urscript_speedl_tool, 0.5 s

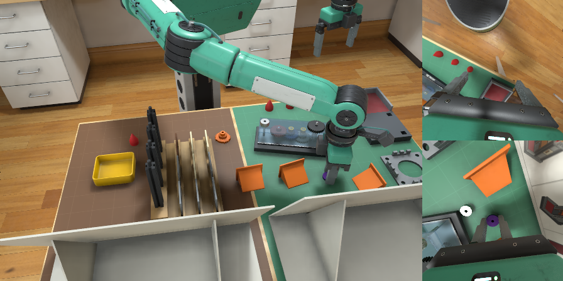R 261 660 571, 0 100 0, -17 0 -99, 27. L 339 520 945, 0 100 0, 90 0 43, 110. Camera 673, -3 68 73, 100 5 0

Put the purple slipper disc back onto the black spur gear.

speedl(in_tool([-0.005, -0.015, -0.040, 0.00, 0.00, 0.00]), a=5) # right
rq_move(255) # right
speedl(in_tool([0.000, 0.000, 0.000, 0.00, 0.00, 0.00]), a=5) # left
rq_move(0) # left
